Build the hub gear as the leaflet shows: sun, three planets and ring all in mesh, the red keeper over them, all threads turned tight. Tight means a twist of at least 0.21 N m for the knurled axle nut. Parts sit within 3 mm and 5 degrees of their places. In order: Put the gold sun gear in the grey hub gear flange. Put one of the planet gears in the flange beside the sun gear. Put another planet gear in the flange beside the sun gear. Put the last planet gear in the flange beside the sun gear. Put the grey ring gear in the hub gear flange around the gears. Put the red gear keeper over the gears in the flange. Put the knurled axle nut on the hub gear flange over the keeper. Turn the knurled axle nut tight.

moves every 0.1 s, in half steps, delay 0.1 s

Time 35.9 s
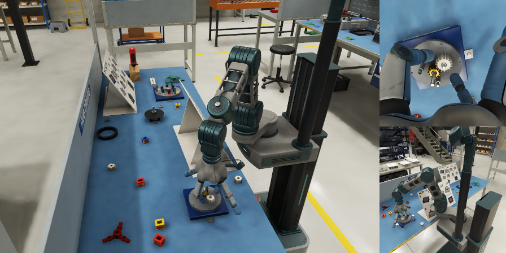C532 R515683432500600500426500433048t500466657i624500638m500534657r376500639e545582486

R517404507485494510500
R528420515479490515500
R537442518474486519500
R544456520472484520500
R550464521474482519500
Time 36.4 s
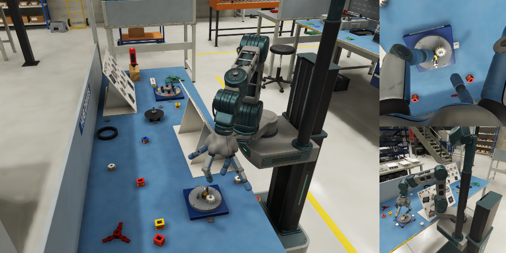C532 R522663434488597481433478429050t500466657i624500638m500535657r376500638e557577506

R557470525476478517500e549524607
R566476531478474518500
R578484537489468513500
R585492540501466509500
R573504534508470504500e488532548
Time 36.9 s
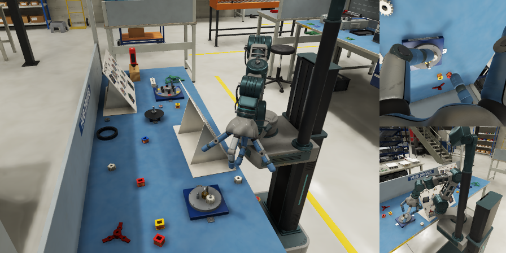C532 R539656442482590460456457422050t500466657i624500638m500535657r376500638e568585535

R559512527513476501500e447512523
R547516525516478498500e417496505
R546522526522478497500e438484485
R546528526530478494500e480476468
R542536524533480491500e505468452
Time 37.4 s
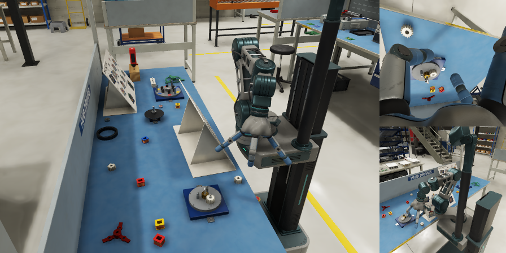C532 R554660450490595470475468409050t500466657i624500638m500535657r376500638e555588541

R530546525535482490500
R519562526533484491500
R506578525531486492500e491466423
R477574529520490493500e470474440
R445562537509496496500e461484476
